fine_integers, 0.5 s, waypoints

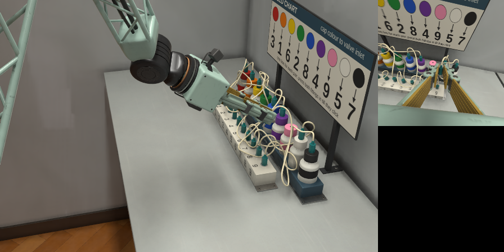R 463 -686 1057, 0 -84 -55, -100 -3 4, 14. Base. Camera -421 -276 1630, 82 -20 -54, -24 -97 -1
46349,-68635,105670,16556,-15704,8538,1409,0,0,0

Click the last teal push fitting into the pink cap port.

49779,-75751,104756,13482,-13447,11048,0,2,-1,1
